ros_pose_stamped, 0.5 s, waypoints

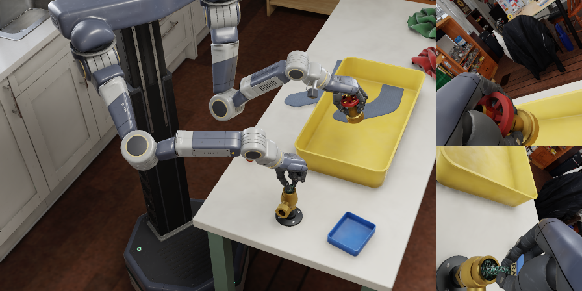R 545 125 147, 14 -1 -99, 6 100 0, 0, tips 16 36 124, 17 56 125, 6 44 64, -10 41 57, -21 41 52. L 466 424 225, 18 25 -95, -55 -78 -31, 20, tips 15 -30 123, 21 -65 124, 4 -65 123, -13 -64 122, -28 -66 110. Base. Camera 1482 -633 1405, -65 36 -67, 54 84 -7
right_pose: {position: {x: 0.5450, y: 0.1247, z: 0.1474}, orientation: {x: 0.031, y: 0.997, z: -0.003, w: 0.069}}
right_gripper: {position: 0.0000}
right_thumb: {thumb_x: 0.0156, thumb_y: 0.0358, thumb_z: 0.1240}
right_index: {index_x: 0.0166, index_y: 0.0560, index_z: 0.1253}
right_middle: {middle_x: 0.0061, middle_y: 0.0443, middle_z: 0.0638}
right_ring: {ring_x: -0.0101, ring_y: 0.0411, ring_z: 0.0573}
right_little: {little_x: -0.0215, little_y: 0.0408, little_z: 0.0520}
left_pose: {position: {x: 0.4661, y: 0.4243, z: 0.2250}, orientation: {x: -0.941, y: 0.299, z: -0.049, w: 0.148}}
left_gripper: {position: 0.0200}
left_thumb: {thumb_x: 0.0151, thumb_y: -0.0300, thumb_z: 0.1227}
left_index: {index_x: 0.0211, index_y: -0.0651, index_z: 0.1242}
left_middle: {middle_x: 0.0038, middle_y: -0.0649, middle_z: 0.1231}
left_ring: {ring_x: -0.0127, ring_y: -0.0641, ring_z: 0.1219}
left_little: {little_x: -0.0281, little_y: -0.0655, little_z: 0.1096}
base: {forward: 0.0000, left: 0.0000, turn_left: 0.000}

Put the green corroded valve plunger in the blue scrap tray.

right_pose: {position: {x: 0.5445, y: 0.1241, z: 0.1753}, orientation: {x: 0.032, y: 0.997, z: -0.002, w: 0.071}}
right_thumb: {thumb_x: 0.0185, thumb_y: 0.0639, thumb_z: 0.1110}
right_index: {index_x: 0.0213, index_y: 0.0287, index_z: 0.1114}
right_middle: {middle_x: 0.0061, middle_y: 0.0450, middle_z: 0.0635}
right_ring: {ring_x: -0.0099, ring_y: 0.0436, ring_z: 0.0555}
right_little: {little_x: -0.0215, little_y: 0.0418, little_z: 0.0512}
left_pose: {position: {x: 0.4649, y: 0.4235, z: 0.2272}, orientation: {x: -0.941, y: 0.299, z: -0.050, w: 0.148}}
left_gripper: {position: 0.0050}
left_thumb: {thumb_x: 0.0180, thumb_y: -0.0510, thumb_z: 0.1157}
left_index: {index_x: 0.0197, index_y: -0.0514, index_z: 0.1204}
left_middle: {middle_x: 0.0045, middle_y: -0.0600, middle_z: 0.1214}
left_ring: {ring_x: -0.0127, ring_y: -0.0648, ring_z: 0.1219}
left_little: {little_x: -0.0280, little_y: -0.0654, little_z: 0.1096}
